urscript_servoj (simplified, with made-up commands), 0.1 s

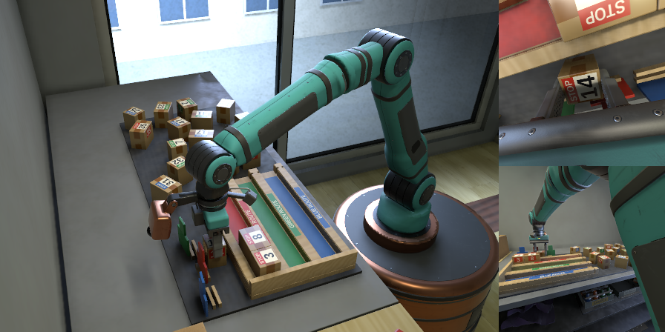R joints -36 23 83 0 74 21, 715 481 61, 0 0 -100, -25 97 0, 50. Camera 677 1324 852, -4 -83 -56, -100 5 0
servoj([-0.6273, 0.3928, 1.4506, 0.0070, 1.2981, 0.3686])
rq_move(140)

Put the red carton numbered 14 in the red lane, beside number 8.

servoj([-0.6271, 0.3930, 1.4455, 0.0066, 1.3043, 0.3683])
rq_move(147)
